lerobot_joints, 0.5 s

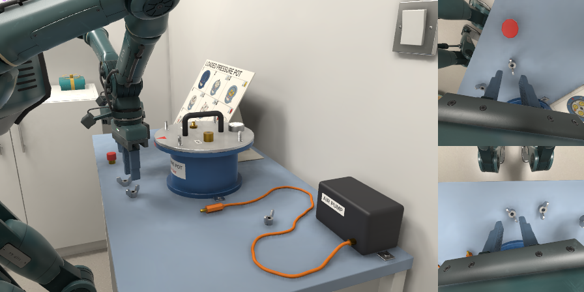R joints 114 9 -126 119 -82 52 -93, 319 -26 66, 0 0 -100, -22 98 0, 32. L joints 108 50 -126 133 -99 57 12, 334 161 67, 7 -14 -99, 93 36 1, 34. Torso joints 368. Base. Camera 231 -846 402, 33 89 -32, 94 -35 0
{"right_j1.pos": 113.9, "right_j2.pos": 9.4, "right_j3.pos": -126.0, "right_j4.pos": 119.1, "right_j5.pos": -81.7, "right_j6.pos": 52.0, "right_j7.pos": -93.4, "right_grip.pos": 29, "left_j1.pos": 108.1, "left_j2.pos": 50.2, "left_j3.pos": -126.3, "left_j4.pos": 132.6, "left_j5.pos": -99.3, "left_j6.pos": 57.2, "left_j7.pos": 12.5, "left_grip.pos": 30, "t1.pos": 367.6, "forward.pos": 0.0, "left.pos": 0.0, "turn_left.pos": 0.0}

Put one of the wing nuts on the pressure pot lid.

{"right_j1.pos": 113.1, "right_j2.pos": 9.1, "right_j3.pos": -126.0, "right_j4.pos": 118.6, "right_j5.pos": -82.4, "right_j6.pos": 52.3, "right_j7.pos": -98.0, "right_grip.pos": 29, "left_j1.pos": 108.1, "left_j2.pos": 50.1, "left_j3.pos": -126.3, "left_j4.pos": 132.6, "left_j5.pos": -99.2, "left_j6.pos": 57.3, "left_j7.pos": 12.3, "left_grip.pos": 30, "t1.pos": 367.6, "forward.pos": 0.1, "left.pos": -0.1, "turn_left.pos": 0.0}
